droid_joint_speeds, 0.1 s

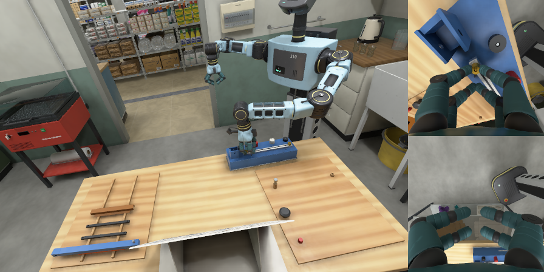R joints 95 87 -81 126 -81 101 70, 362 -341 234, 0 0 -100, -87 50 0, 13, tips 19 -15 109, 19 14 109, -19 15 109, -19 -15 109. L joints 73 20 -76 67 -110 100 -106, 547 139 92, -8 13 -99, -87 -49 0, 8, tips 19 12 130, 19 -13 130, -19 -5 130, -19 5 130. Torso joints 715. Base. Camera 1083 678 770, -39 -70 -60, -81 57 -14

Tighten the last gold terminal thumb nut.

[0.00, 0.00, 0.00, 0.00, 0.00, 0.00, 0.00, 0.89, 0.000, 0.000, 0.000, 0.000, 0.000, 0.000, 0.000, 0.000, 0.000, 0.000, 0.000, 0.000, 0.00, 0.00, -0.01, 0.02, -0.02, 0.00, 0.09, 1.00, 0.001, 0.050, 0.030, -0.005, -0.075, 0.065, 0.000, -0.070, 0.065, 0.000, 0.065, 0.060, 0.000, 0.000, 0.000, 0.00]
